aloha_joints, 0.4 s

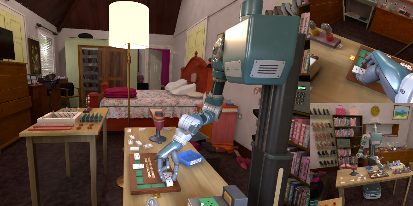R joints -1 20 -54 111 -5 -57 62, 338 91 833, -8 36 -93, 99 12 -4, 11, tips 15 28 125, 15 64 126, 6 45 64, -10 43 57, -22 41 52. Torso joints 836. Base. Camera 411 699 1217, -2 -99 -17, -100 2 3
[-0.009, 0.356, -0.935, 1.932, -0.091, -0.993, 1.073, 0.12, 0.015, 0.028, 0.125, 0.015, 0.064, 0.126, 0.006, 0.045, 0.064, -0.010, 0.043, 0.057, -0.022, 0.041, 0.052, 0.836, 0.000, 0.000, 0.000]

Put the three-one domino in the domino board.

[-0.009, 0.356, -0.935, 1.932, -0.091, -0.993, 1.073, 0.17, 0.014, 0.024, 0.125, 0.015, 0.067, 0.126, 0.006, 0.045, 0.064, -0.010, 0.042, 0.057, -0.021, 0.041, 0.052, 0.836, 0.000, 0.000, 0.000]
